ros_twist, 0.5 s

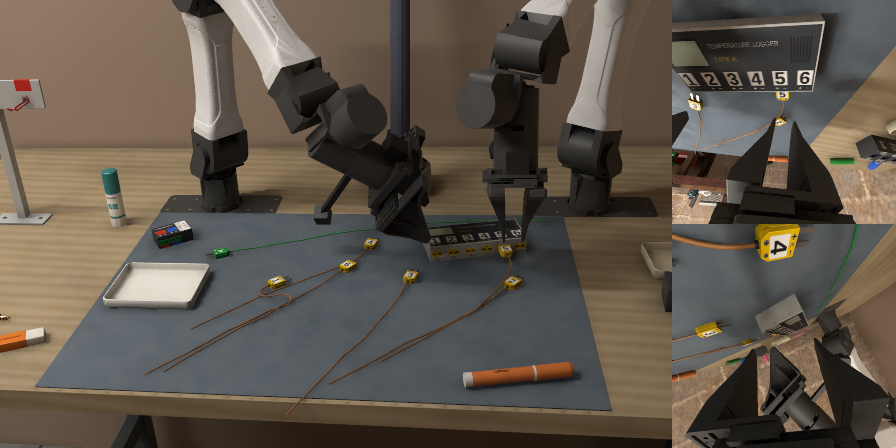R 228 44 61, -19 81 -55, -97 -6 25, 75. L 253 169 52, 37 1 -93, 2 100 1, 22. Camera 1244 88 585, -88 -14 -46, -13 99 -6

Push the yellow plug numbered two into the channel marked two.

right_twist: {linear: {x: 0.054, y: -0.040, z: 0.059}, angular: {x: 0.33, y: 0.95, z: -0.60}}
right_gripper: {position: 0.075}
left_twist: {linear: {x: 0.053, y: 0.014, z: -0.008}, angular: {x: -0.01, y: 0.06, z: -0.93}}
left_gripper: {position: 0.022}
